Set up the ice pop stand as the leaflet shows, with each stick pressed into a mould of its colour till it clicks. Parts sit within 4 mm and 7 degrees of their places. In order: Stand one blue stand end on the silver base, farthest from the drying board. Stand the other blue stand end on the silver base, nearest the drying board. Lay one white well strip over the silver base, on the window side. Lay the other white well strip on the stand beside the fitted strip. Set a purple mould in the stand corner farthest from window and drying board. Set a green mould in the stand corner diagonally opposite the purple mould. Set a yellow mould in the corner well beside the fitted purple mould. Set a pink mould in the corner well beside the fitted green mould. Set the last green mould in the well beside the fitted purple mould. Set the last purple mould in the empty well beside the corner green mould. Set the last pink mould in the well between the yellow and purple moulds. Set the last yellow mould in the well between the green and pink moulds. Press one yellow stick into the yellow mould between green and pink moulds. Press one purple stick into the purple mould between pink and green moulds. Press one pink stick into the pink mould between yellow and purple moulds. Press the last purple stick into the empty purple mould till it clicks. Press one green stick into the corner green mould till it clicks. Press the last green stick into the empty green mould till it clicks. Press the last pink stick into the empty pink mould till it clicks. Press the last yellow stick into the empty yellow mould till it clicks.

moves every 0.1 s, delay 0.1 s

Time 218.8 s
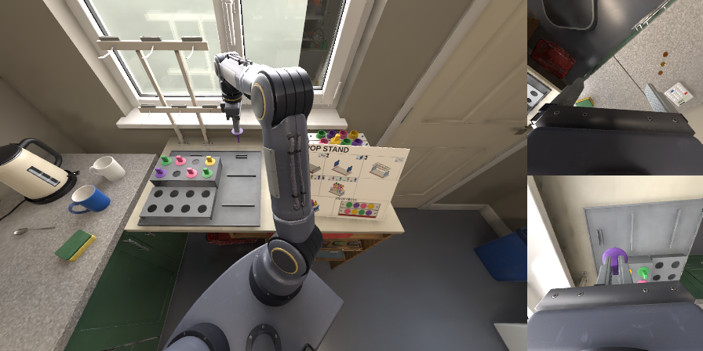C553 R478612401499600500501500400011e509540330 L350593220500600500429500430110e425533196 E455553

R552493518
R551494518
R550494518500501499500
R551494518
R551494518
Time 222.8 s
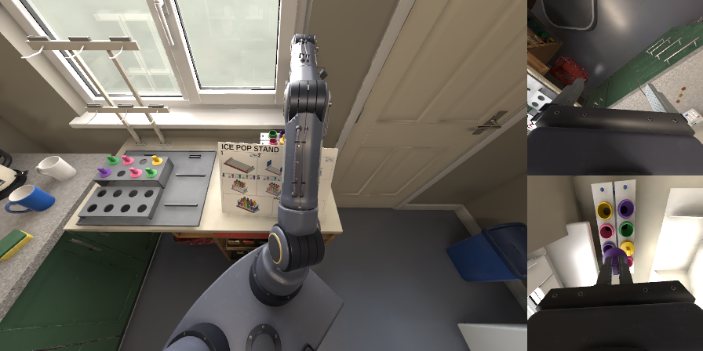C553 R530609425500600500500500400011e522553346 L350593221500600500429500430110e424533196 E455553

R483528513
R494521505
R499511500501500501500
hold
hold
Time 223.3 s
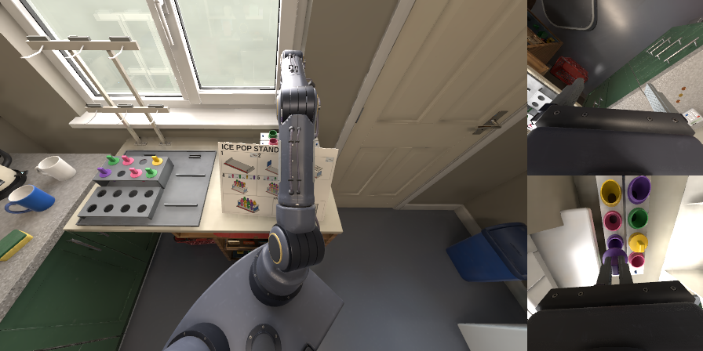C553 R524620430500600500499500400011e519558352 L350593220500600500429500430110e425533196 E455553

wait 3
R501499498
R500499498
R500499498
hold
hold
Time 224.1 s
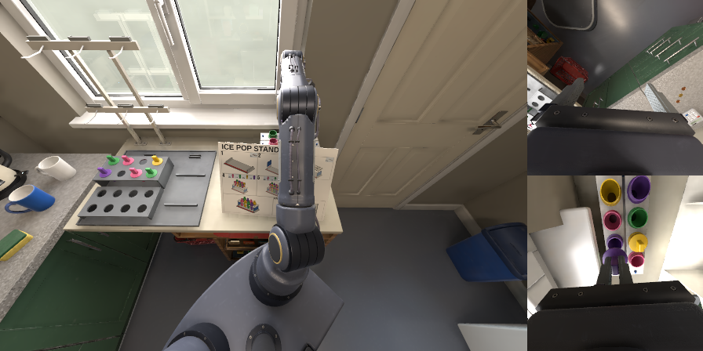C553 R523620429500600500499500400011e519558351 L350593220500600500429500430110e425533196 E455553

R501508499
R502517499
R502524499
R501527499
R500525499
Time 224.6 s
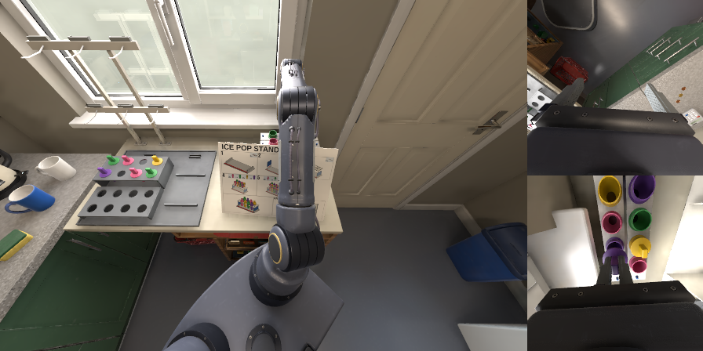C553 R524630429500600500499500400011e519559352 L350593220500600500429500430110e424533196 E455553

R500521499
R501516499
R501510499
hold
R500501498
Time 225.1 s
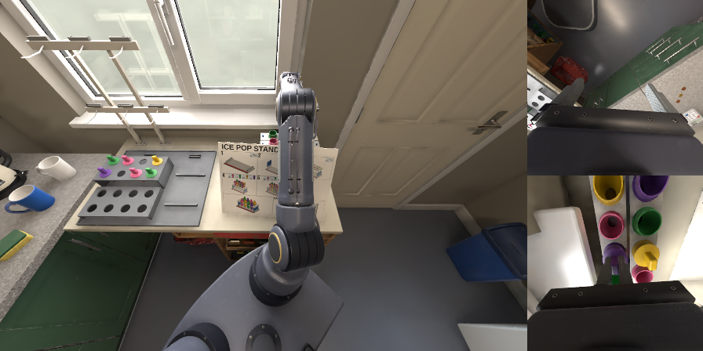C553 R524638429500600500499500400011e519561353 L350593220500600500429500430110e424533196 E455553

hold
hold
R500502500
R500506500
R500507499
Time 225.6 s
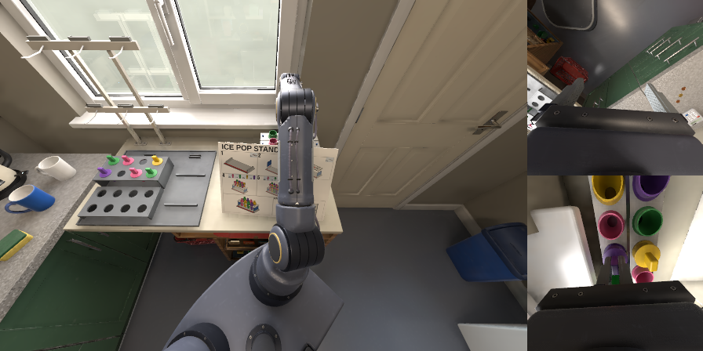C553 R524639430500600500499500400011e518561354 L350593220500600500429500430110e425533196 E455553

R501509499
R501510499
hold
R500510499
R500509499
R501504499
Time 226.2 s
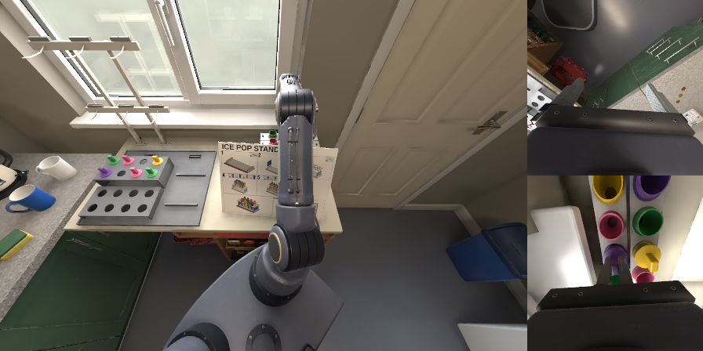C553 R524639430500600501499501400011e518561354 L350593221500600500429500430110e424533196 E455553

R501500499
R500499499
hold
hold
hold
R501499499500500500517
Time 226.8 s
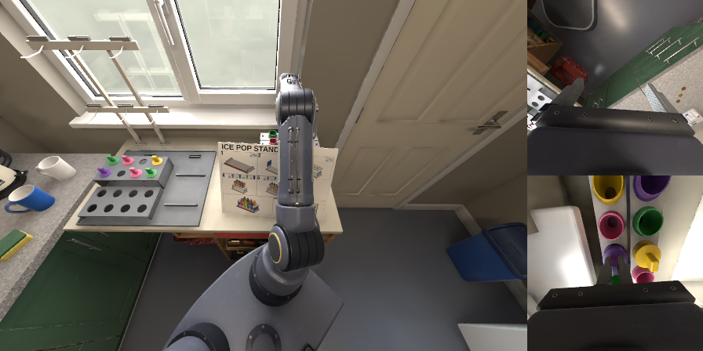C553 R524639429500600500499500400011e518561354 L350593220500600500429500430110e424533196 E455553

hold
hold
hold
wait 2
R500497499
R500488499
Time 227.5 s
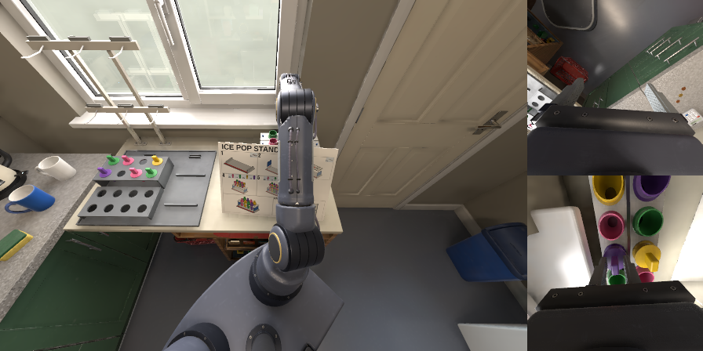C553 R524639429500600500499500400028e518561354 L350593220500600500429500430110e425533196 E455553

R498478498
R489471494
R478470490
R465482484
R455493480e481484484
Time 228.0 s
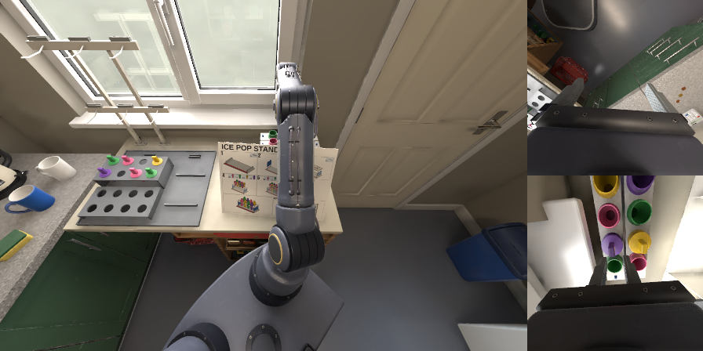C553 R519628428500600500499500400028e517557350 L350593220500600500429500430110e424533196 E455553

R449499479
R450499479
R450499478
R451499479
R451499479
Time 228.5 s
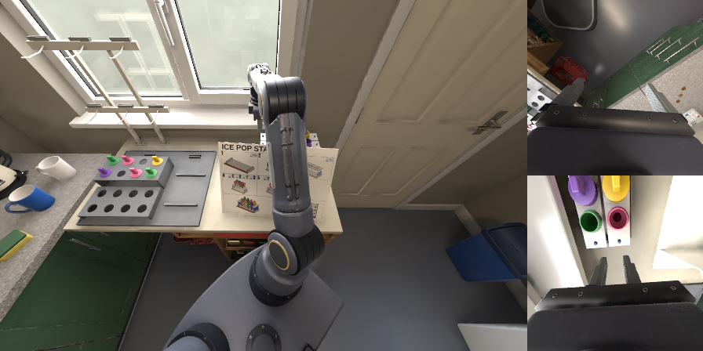C553 R492626417500600500499500400028e508549342 L350593220500600500429500430110e425533196 E455553

R451499479
R449499479
R451500479
R451499479
R452499480
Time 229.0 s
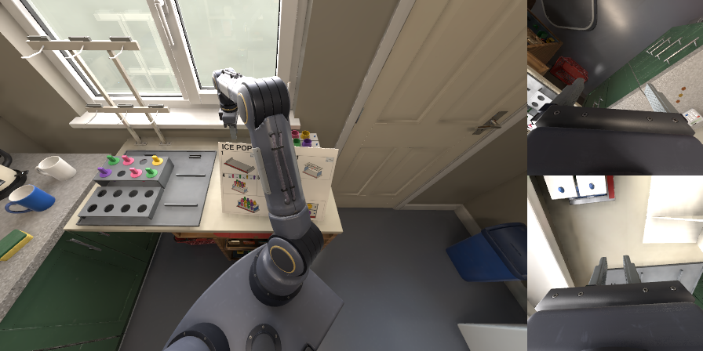C553 R461626405500600500499500400028e495548337 L350593220500600500429500430110e425533196 E455553

R450499479e473506493
R451499480e472508493
R451499479e472510494
R454500480e474512495
R465500485
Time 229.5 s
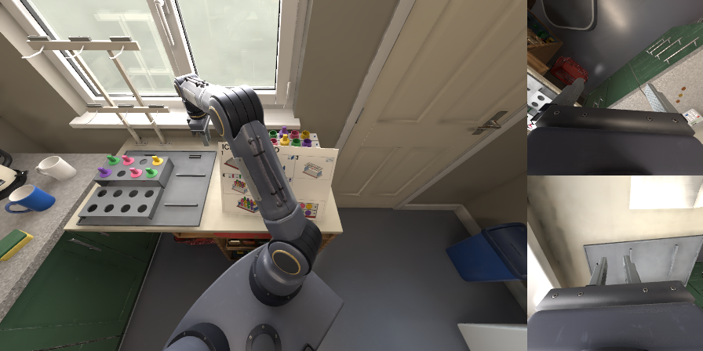C553 R436626395500600500499500400028e483552334 L350593220500600500429500430110e425533196 E455553

R477499490
R489499494
R498500498
hold
hold
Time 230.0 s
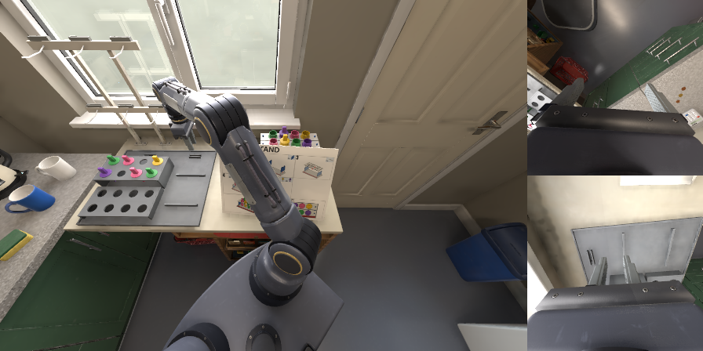C553 R425626390500600500499500400028e477555332 L350593220500600500429500430110e425533196 E455553

hold
hold
R502499500
R502499501
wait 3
B502502500
B507507500
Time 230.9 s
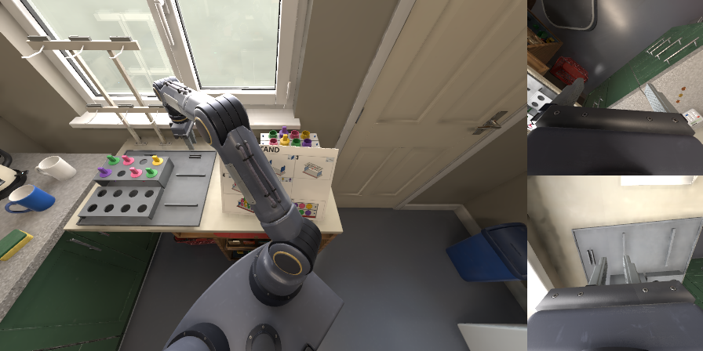C553 R425626390500600500499500400028e477555333 L350593220500600500429500430110e425533196 E455553

B514515500
B522523500
B529530500
B535535500
B539540500
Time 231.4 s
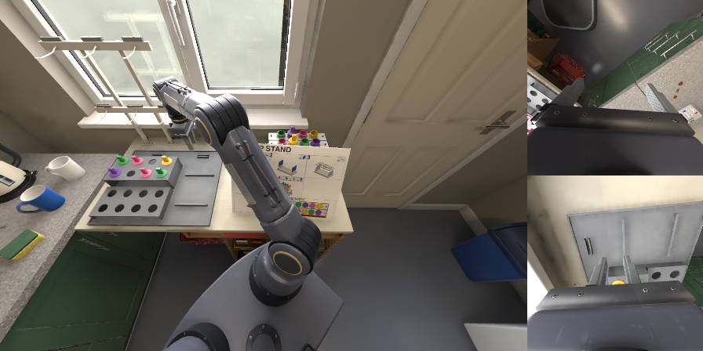C553 R424626390500600500499500400028e473555333 L350593221500600500429500430110e421533196 E455553

B542544500
B545546500
B547548500
B545547500
B544545500
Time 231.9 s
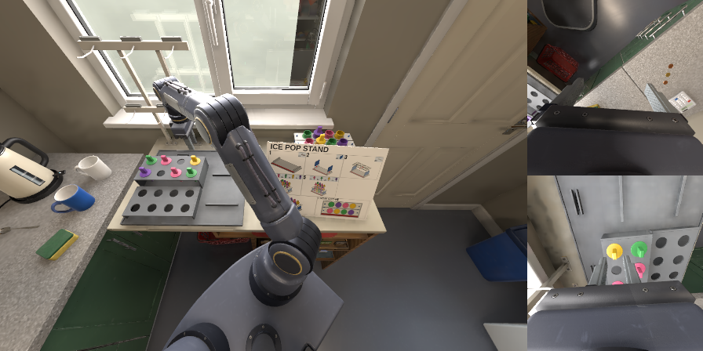C553 R425626390500600500499500400028e474555333 L350593220500600500429500430110e422533196 E455553

B541542500
B535536500
B530531500
B524524500
B517517500
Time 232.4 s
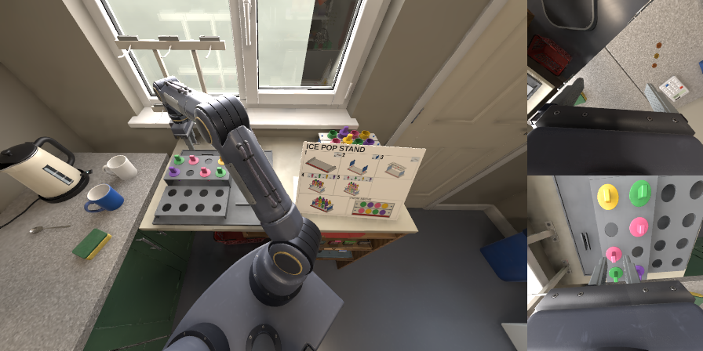C553 R425626390500600500499500400028e476555333 L351593220500600500429500430110e424533196 E455553

B508509500
hold
hold
hold
hold
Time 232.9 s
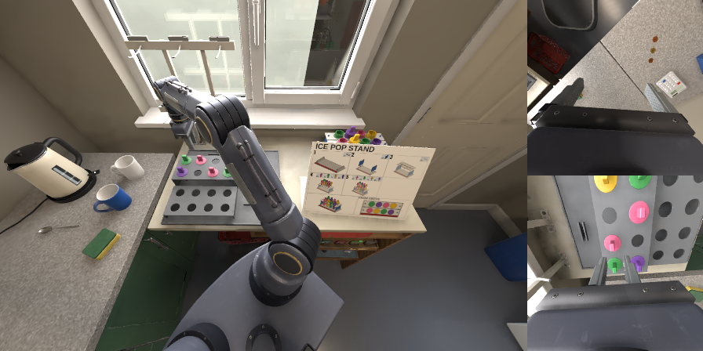C553 R425626390500600500499500400028e477555333 L351593220500600500429500430110e425533196 E455553

hold
hold
hold
R503506502
R504515504
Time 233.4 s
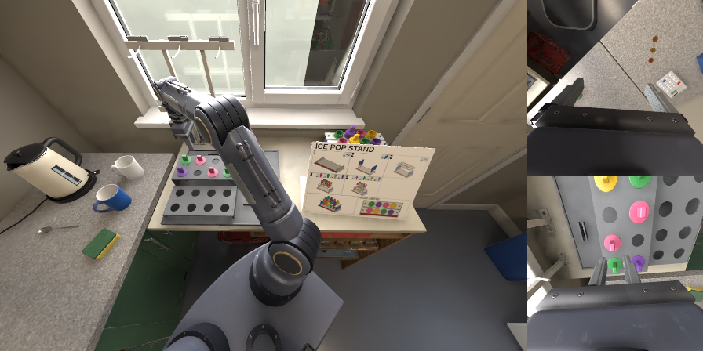C553 R425626390500600500499500400028e477555333 L350593220500600500429500430110e425533196 E455553

R504522503
R502525501
R502527500
R502527500
R501525500
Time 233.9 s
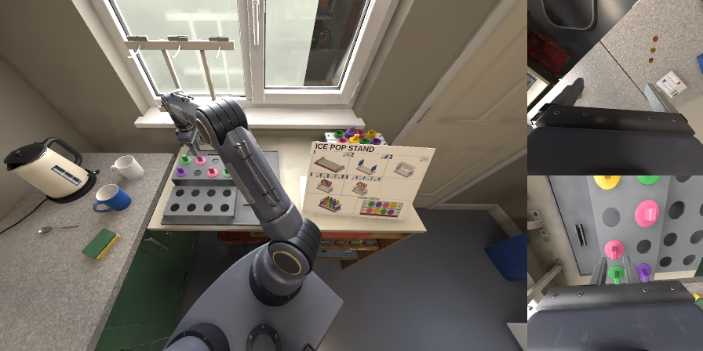C553 R426638392500600500499500400028e476558335 L350593220500600500429500430110e425533196 E455553

R501522500
R501517499
R501512499
R501506500
hold
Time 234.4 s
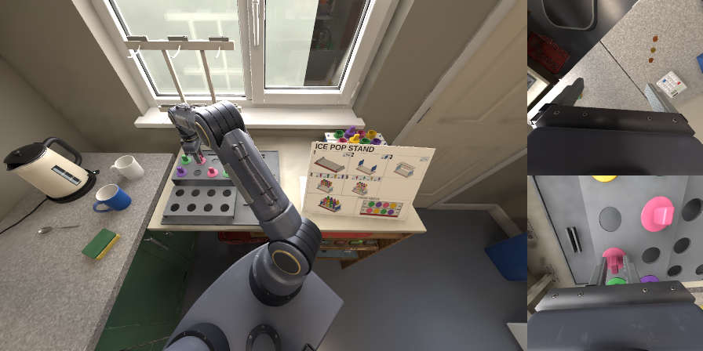C553 R426649392500600500499500400028e474561337 L350593220500600500429500430110e425533196 E455553

hold
R501499499500499500472
hold
hold
hold
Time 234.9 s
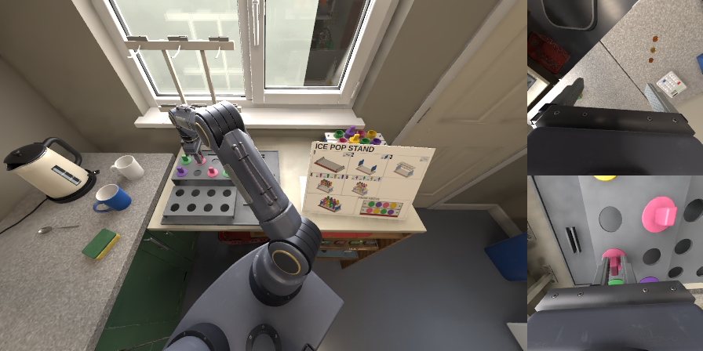C553 R426650392500600500500500400013e474561337 L350593220500600500429500430110e425533196 E455553

R501499500
hold
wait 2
R501489500
R501477500
R502463499
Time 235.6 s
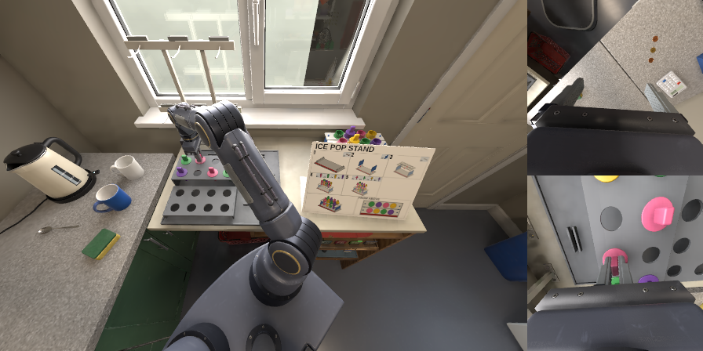C553 R426647392500600500500500400011e474561337 L350593220500600500429500430110e425533196 E455553

R505454499
R518458501
R534470502
R546478503
R551483504
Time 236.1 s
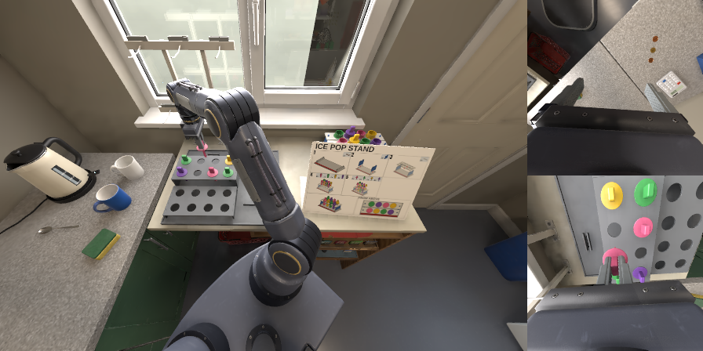C553 R436627392500600500500500400011e483552333 L350593220500600500429500430110e425533196 E455553

R552486504e529482492
R551486504
R550485503
R553485503
R552485503
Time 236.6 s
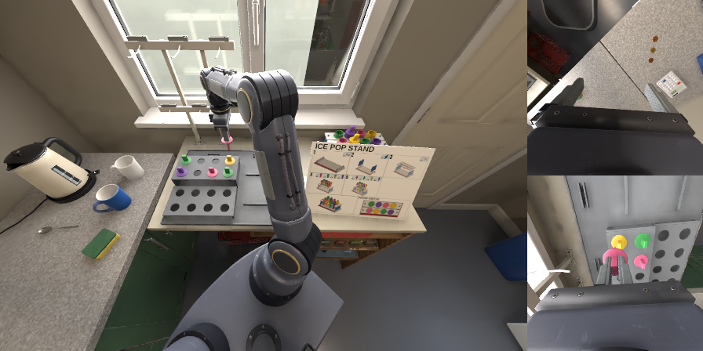C553 R467618395500600500500500400011e504540328 L350593220500600500429500430110e425533196 E455553

R551485504
R551485504
R551486505
R551486507
R550487511
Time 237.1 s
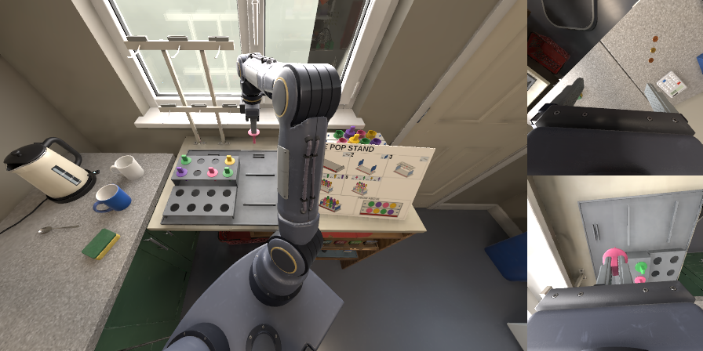C553 R495610398500600500500500400011e518537325 L350593220500600500429500430110e425533196 E455553

R548489516
R549490521
R547492525
R542495528
R540496532
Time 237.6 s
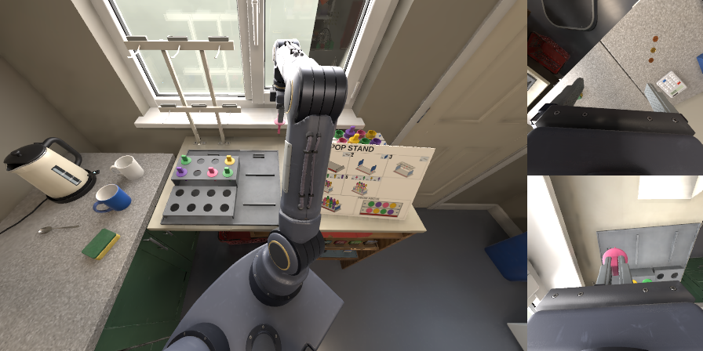C553 R518606408500600500500500400011e521539329 L350593221500600500429500430110e424533196 E455553

R537497534
R527499527
R517500518
R509499509
hold
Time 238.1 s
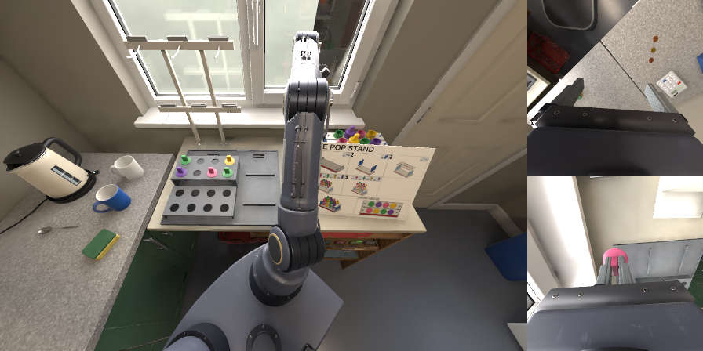C553 R533605423500600500500500400011e522552345 L350593220500600500429500430110e424533196 E455553

hold
hold
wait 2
R499499498
R499498498
hold
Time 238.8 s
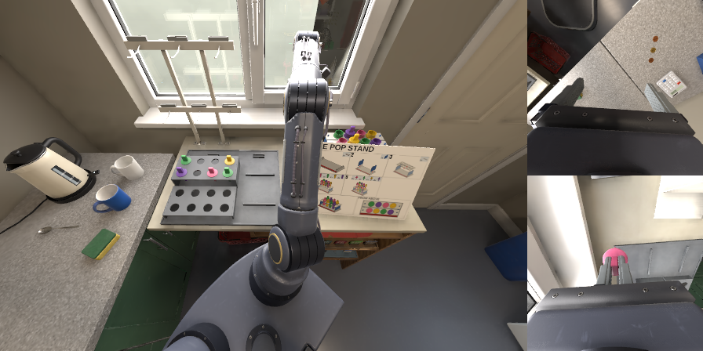C553 R532605423500600500500500400011e522552345 L350593220500600500429500430110e424533196 E455553

hold
hold
B498498500
B494494500
B487487500
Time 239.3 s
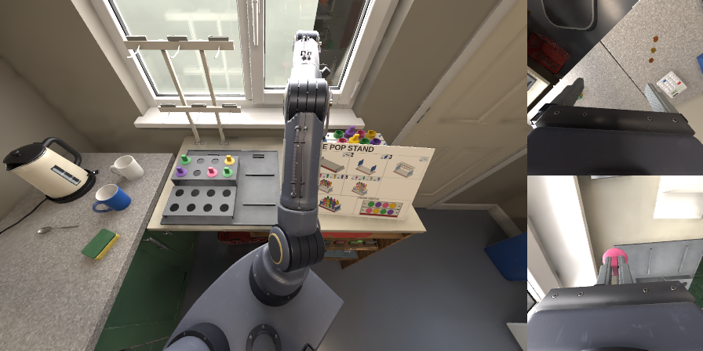C553 R532605423500600500500500400011e522552345 L350593220500600500429500430110e425533196 E455553

B480479500
B473473500
B467467500
B463462500
B459458499
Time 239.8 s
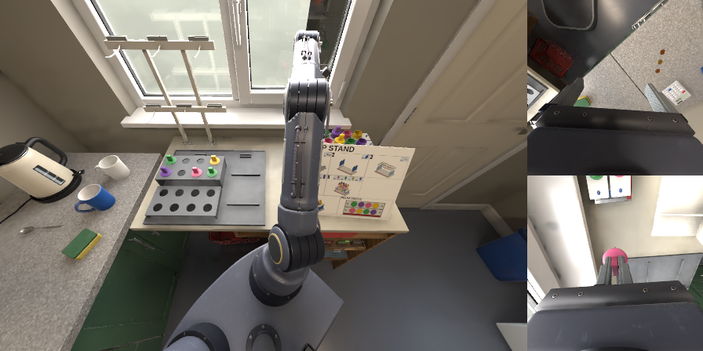C553 R533605422500600500500500400011e520551345 L350593220500600500429500430110e422533196 E455553

B456456499
B454454500
B452451500
B453452500
B455454500
